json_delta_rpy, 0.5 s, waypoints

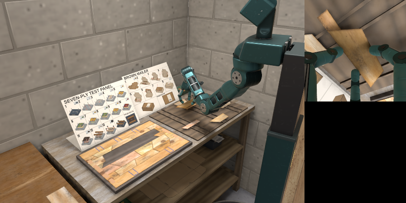R 506 -292 87, 2 -1 -100, -26 97 -1, 57, tips 0 -35 152, 34 19 152, -31 18 152. Base. Camera -203 1150 867, 51 -74 -44, -83 -56 -3

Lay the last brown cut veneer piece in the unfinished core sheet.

{"arm": {"position": {"x": 58.0, "y": 197.9, "z": 0.2}, "rotation": {"roll": 0.4, "pitch": -0.8, "yaw": 2.2}, "grip": 0.28, "thumb": {"thumb_x": 0.0, "thumb_y": 0.8, "thumb_z": -0.6}, "index": {"index_x": -6.6, "index_y": -4.3, "index_z": -1.9}, "middle": {"middle_x": 3.9, "middle_y": -2.4, "middle_z": -1.4}}}
